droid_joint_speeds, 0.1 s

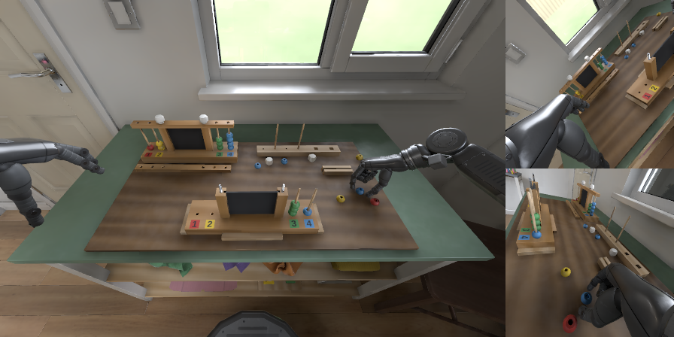R joints 75 64 -67 76 119 -73 -40, 506 -344 28, -28 23 -93, 64 77 0, 19, tips 15 23 125, 15 71 126, 6 43 74, -10 40 66, -21 39 60. L joints 112 93 -69 133 97 -82 27, 355 332 223, 0 0 -100, -97 26 0, 96, tips 15 12 123, 21 -106 124, 4 -106 125, -13 -107 122, -28 -104 102. Torso joints 185. Base. Head 0 37. Camera 159 0 488, 69 0 -72, 0 -100 0

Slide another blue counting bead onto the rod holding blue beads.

[0.00, 0.00, 0.00, 0.00, 0.00, 0.00, 0.00, 0.82, 0.001, 0.029, 0.000, 0.000, -0.033, 0.000, 0.000, 0.000, 0.000, 0.000, 0.000, 0.000, 0.000, 0.000, 0.000, 0.00, 0.00, 0.00, 0.00, 0.00, 0.00, 0.00, 0.00, 0.000, 0.000, 0.000, 0.000, 0.000, 0.000, 0.000, 0.000, 0.000, 0.000, 0.000, 0.000, 0.000, 0.000, 0.000, 0.000, 0.000, 0.000, 0.00, 0.00, 0.00]
